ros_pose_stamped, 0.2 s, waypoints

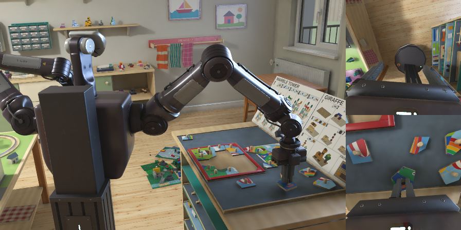R 58 -699 59, 0 0 -100, 27 -96 0, 11. L 283 138 205, 0 0 -100, 0 -100 0, 110. Base. Camera -983 -361 667, 95 6 -32, 5 -100 -4
right_pose: {position: {x: 0.0582, y: -0.6991, z: 0.0594}, orientation: {x: 0.991, y: 0.135, z: 0.002, w: 0.001}}
right_gripper: {position: 0.0107}
left_pose: {position: {x: 0.2826, y: 0.1376, z: 0.2049}, orientation: {x: -1.000, y: 0.000, z: 0.000, w: 0.001}}
left_gripper: {position: 0.1100}
base: {forward: 0.0000, left: 0.0000, turn_left: 0.000}

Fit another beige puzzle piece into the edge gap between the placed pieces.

right_pose: {position: {x: 0.0838, y: -0.6667, z: 0.0726}, orientation: {x: 1.000, y: 0.030, z: 0.001, w: 0.001}}
right_gripper: {position: 0.0000}
left_pose: {position: {x: 0.2827, y: 0.1381, z: 0.2048}, orientation: {x: -1.000, y: 0.000, z: 0.001, w: 0.000}}
